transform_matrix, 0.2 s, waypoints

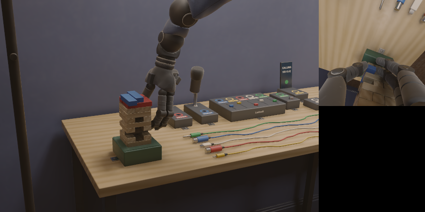R 553 -849 96, 25 7 -96, -54 84 -8, 20, tips 0 -22 177, 15 20 178, -15 20 178. Base. Camera 678 307 532, -13 -94 -31, -99 13 0
matrix: -0.803 -0.539 0.253 0.553 -0.541 0.838 0.069 -0.849 -0.249 -0.082 -0.965 0.096; gripper: 0.020; thumb: 0.000 -0.022 0.177; index: 0.015 0.020 0.178; middle: -0.015 0.020 0.178
base: 0.000 0.000 0.000

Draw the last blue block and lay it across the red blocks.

matrix: -0.803 -0.539 0.253 0.544 -0.541 0.838 0.069 -0.851 -0.249 -0.082 -0.965 0.096; gripper: 0.017; thumb: 0.000 -0.020 0.176; index: 0.015 0.021 0.178; middle: -0.015 0.019 0.178
